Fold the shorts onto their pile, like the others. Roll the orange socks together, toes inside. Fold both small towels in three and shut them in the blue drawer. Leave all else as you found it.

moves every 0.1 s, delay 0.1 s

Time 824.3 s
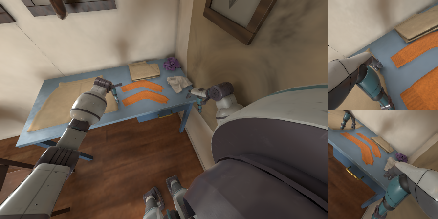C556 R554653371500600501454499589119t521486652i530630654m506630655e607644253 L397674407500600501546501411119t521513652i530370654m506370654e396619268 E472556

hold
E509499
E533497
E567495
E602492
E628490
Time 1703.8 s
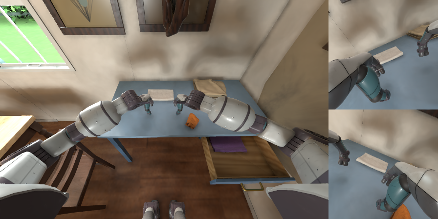C550 R524649382479598503500497600059t521518653i530598654m506598654e635600292 L475649382521598503500503400059t521482653i530402655m506402655e372612284 E500550

Re490525487
hold
hold
hold
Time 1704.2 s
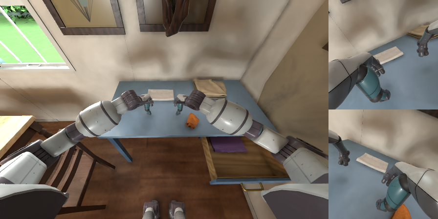C550 R524649382479598503500497600059t521518653i530598654m506598654e631609288 L475649382521598503500503400059t521482653i530402655m506402655e372612284 E500550

R499501502 L499501503i500501500
R496501519499500500500i500501500m500501500 L496501519499500500500t500501500i500499500m500499500
R492502537498499500500 L492501537498500500500
R489504547497499500500 L489503548i500499500
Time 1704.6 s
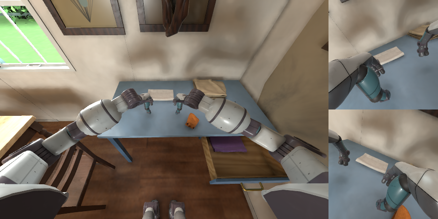C549 R523649387479598503500497600060t521518653i530598654m506598654e629609290 L474649387521598503500503400060t521482653i530402655m506402655e372612286 E500550

R489506547498500500500t500499500 L489505549498500500500
R491506544498501500500 L490506544498501500500e513493522
R492505540 L491505541e513492522
R493506538499500500500 L491506538499500500500
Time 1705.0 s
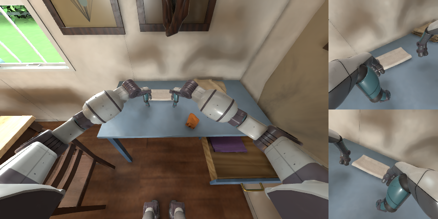C550 R519652404479598498500502600061t521517653i530598654m506599654e619609300 L470651404521598499499499400061t521482653i530402655m506401655e378610294 E500550

R493509535499500500500 L492508536
R494510535e478496519 L494510534499500500500
R494510532500501500500i500501500 L494510533499500500500t500501500i500499500m500499500
R496510529500501500500 L495511529499500500500
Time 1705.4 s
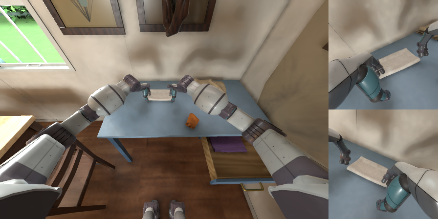C550 R516655419479598496500504600061t521517653i530598654m506599654e609608309 L467655419521598496499496400061t521482653i530402655m506401655e384608302 E500550

R496511525499501500500 L496510526
R497511523 L497511522500500500500
R498511521500500500500 L498511521500500500500
R499514519500500500500 L499513519499499500500
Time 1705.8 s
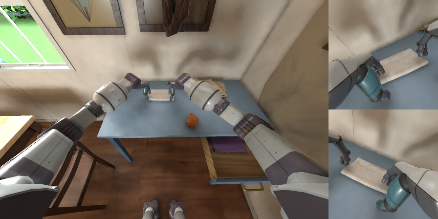C550 R515659429479598495500506600061t521517653i530599654m506599654e600607315 L466659430521598495499495400062t521483653i530401655m506401655e391607308 E500550

R500515517500500500500 L500515517
R500516515 L500516515500500501500
R501518513500500500500 L499517513500500501500
R499520510 L500519511
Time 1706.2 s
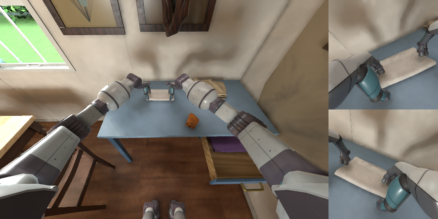C550 R515665435479598494500506600061t521517653i530599654m506599654e594607318 L465664435521598493499493400062t521483653i530401655m506401655e397607312 E500550

R499520508 L499520509
R500513505500501500500 L500513505500500500500
Re499498503
hold
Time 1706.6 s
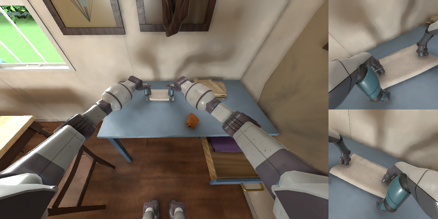C550 R514672438479597493500508600061t521517653i530599654m506599654e589608319 L465672439521598493499492400062t521483653i530401655m506401655e402608314 E500550

hold
hold
hold
hold
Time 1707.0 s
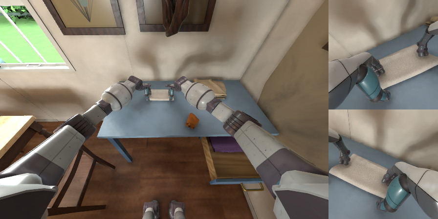C550 R514672438479597493501507600061t521517653i530599654m506599654e590607320 L465671439521598493499493400062t521483653i530401655m506401655e402608314 E500550

R501500501 L500500501e499497502
L500500501
hold
hold
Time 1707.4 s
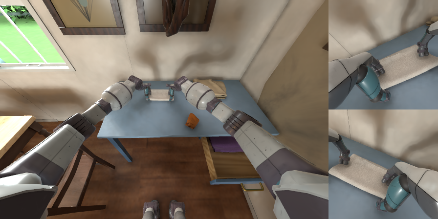C550 R515672439479597493501507600061t521517653i530599654m506599654e590607320 L465671439521598493499493400062t521483653i530401655m506401655e402607314 E500550

hold
R499502500 L500502500
R499504500 L501504500
R499506499 L501506499
R499506499 L502506499
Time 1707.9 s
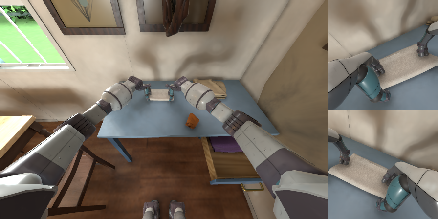C550 R514673439479597493501507600061t521517653i530599654m506599654e589607320 L465672439521598493499493400062t521483653i530401655m506401655e402607314 E500550

R499505500 L501505500
R499504500m500501500 L501504500
R499503500 L501503500
L501503500
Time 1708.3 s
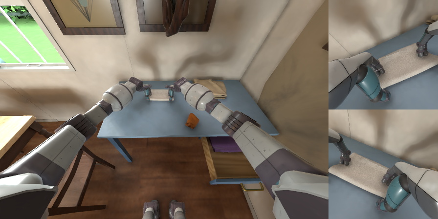C550 R514674439479597493501507600061t521517653i530599654m506599654e588608319 L466674439521598493499493400062t521483653i530401655m506401655e403608314 E500550

hold
R500502500m500501501 L500502500
hold
L500502500
Rm499501501
hold
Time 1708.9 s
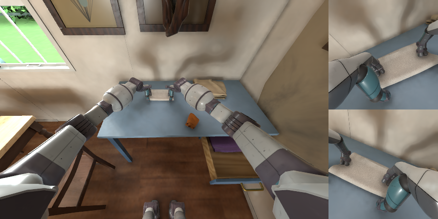C550 R514675439479598494501507600062t521517653i530599654m506599654e588608320 L466675439521598493499493400062t521483653i530401655m506400654e403608314 E500550

hold
R500501498m500501501 L500501498m500501500
R500501494 L501501494
R501501490 L501501490
R501501486 L500501487
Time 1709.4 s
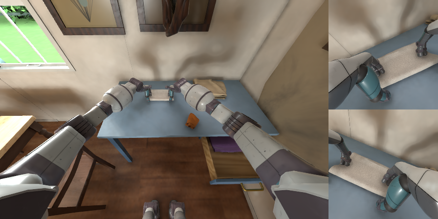C550 R514674437479598494501506600062t521517653i530599654m506601655e589609319 L466675438521598494499493400062t521483653i530401655m506401654e402609313 E500550

R501501484m500499500 L499501485
R500501483 L500501483
R501501482m500498499 L500500482
R501501481 L500500481
